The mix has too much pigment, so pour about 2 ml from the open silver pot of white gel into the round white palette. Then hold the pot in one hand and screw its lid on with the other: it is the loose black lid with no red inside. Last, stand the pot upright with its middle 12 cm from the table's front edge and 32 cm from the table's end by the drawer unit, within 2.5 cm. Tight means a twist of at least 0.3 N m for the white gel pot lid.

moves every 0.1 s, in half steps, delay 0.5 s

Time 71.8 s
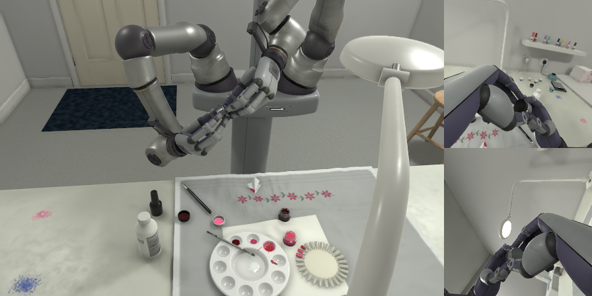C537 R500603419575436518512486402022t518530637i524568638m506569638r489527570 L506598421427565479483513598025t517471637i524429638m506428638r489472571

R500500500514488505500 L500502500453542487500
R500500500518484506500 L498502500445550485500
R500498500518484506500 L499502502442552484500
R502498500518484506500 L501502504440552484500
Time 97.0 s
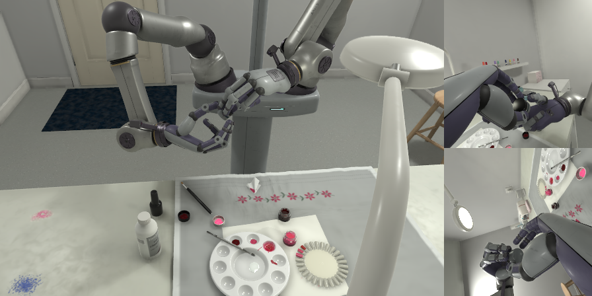C537 R501603418575437519558549435041t516523637i525580638m506580638r489530588 L505599422430570487542555572025t517469637i524428638m506428638r489472571

hold
hold
hold
hold
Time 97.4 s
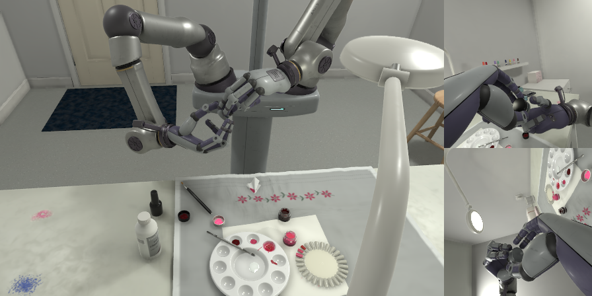C537 R500603419571432515554540426041t516523637i525580638m505580638r489530588 L505599422430570487542555572025t517469637i524428638m506428638r489472571

hold
hold
hold
hold
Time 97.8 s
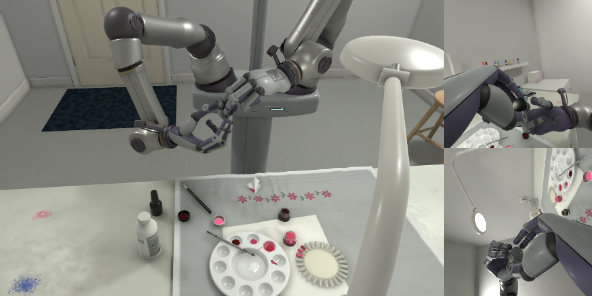C537 R500603419570430513552537423041t516523637i525580638m505580638r489530588 L505599422430570487542555572025t517469637i524428638m506428638r489472571

hold
R502500501t500505500i500495500m500495500
R504502501
Rt500505500i500495500m500495500
